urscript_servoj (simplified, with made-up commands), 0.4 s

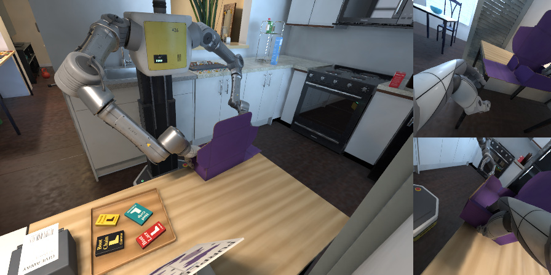R joints 68 43 -112 80 -32 27 85, 537 -84 825, -2 1 -100, -13 99 1, 3, tips 19 53 132, 25 72 134, 6 72 135, -12 71 131. L joints -17 63 -40 110 64 11 44, 385 329 801, 20 -82 -54, -97 -24 0, 42, tips 14 -21 133, 25 -79 135, 6 -80 135, -12 -81 131. Torso joints 830. Base. Camera 1099 -415 1397, -69 49 -53, 55 83 5
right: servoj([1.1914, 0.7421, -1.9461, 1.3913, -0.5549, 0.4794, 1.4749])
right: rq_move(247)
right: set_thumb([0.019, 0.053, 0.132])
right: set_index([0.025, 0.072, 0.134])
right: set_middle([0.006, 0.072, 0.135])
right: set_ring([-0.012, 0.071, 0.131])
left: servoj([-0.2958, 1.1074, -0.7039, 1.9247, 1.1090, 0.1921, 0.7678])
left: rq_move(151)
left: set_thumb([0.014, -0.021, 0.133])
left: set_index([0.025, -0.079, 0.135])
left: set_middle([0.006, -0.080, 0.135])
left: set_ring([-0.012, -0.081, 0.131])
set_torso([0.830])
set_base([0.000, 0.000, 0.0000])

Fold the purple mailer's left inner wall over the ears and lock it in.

right: servoj([1.1822, 0.7333, -1.9515, 1.3807, -0.5573, 0.4693, 1.4748])
right: rq_move(255)
right: set_thumb([0.021, 0.076, 0.120])
right: set_index([0.024, 0.060, 0.131])
right: set_middle([0.006, 0.064, 0.132])
right: set_ring([-0.012, 0.068, 0.131])
left: servoj([-0.1410, 1.0172, -0.8252, 1.7913, 1.0618, 0.2185, 0.8338])
left: rq_move(152)
left: set_thumb([0.014, -0.022, 0.133])
left: set_middle([0.006, -0.079, 0.135])
set_base([0.000, 0.000, 0.0009])
